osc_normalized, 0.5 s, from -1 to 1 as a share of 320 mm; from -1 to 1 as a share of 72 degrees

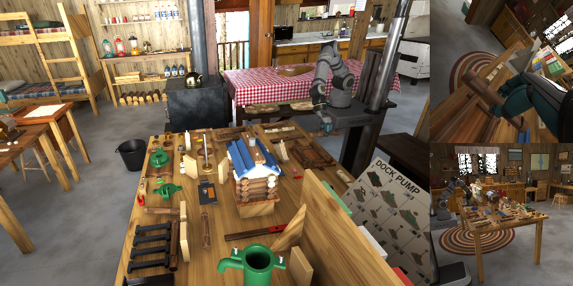R 365 381 960, 0 0 -100, -1 100 0, 22, tips 13 20 105, 17 54 106, 3 55 105. Base. Camera 1012 1383 1545, -7 -87 -49, -99 12 -6

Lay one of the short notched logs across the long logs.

[0.080, 0.104, -0.168, 0.009, 0.023, -0.021, 0.82, 0.000, 0.000, 0.000, 0.000, 0.000, 0.000, 0.000, 0.000, 0.000, 0.000, 0.000, 0.000]
